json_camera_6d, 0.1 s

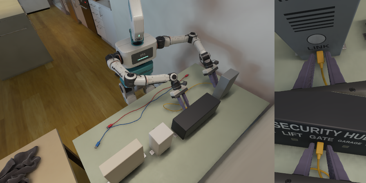R 369 123 1067, 46 88 16, -80 48 -35, 31. L 662 -54 1197, 45 88 19, -80 48 -36, 27. Base. Camera 964, -8 -67 -74
{"right": {"position": [0.369, 0.123, 1.067], "rotation": [0.387, -0.035, -0.921, -0.801, 0.482, -0.355], "gripper": 0.031}, "left": {"position": [0.662, -0.054, 1.197], "rotation": [0.406, -0.013, -0.914, -0.798, 0.483, -0.361], "gripper": 0.027}, "base": [0.000, 0.000, 0.000]}

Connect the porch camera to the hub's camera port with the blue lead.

{"right": {"position": [0.358, 0.109, 1.059], "rotation": [0.382, -0.032, -0.924, -0.806, 0.477, -0.350], "gripper": 0.031}, "left": {"position": [0.658, -0.062, 1.192], "rotation": [0.406, -0.013, -0.914, -0.798, 0.483, -0.361], "gripper": 0.027}, "base": [0.000, 0.000, 0.000]}
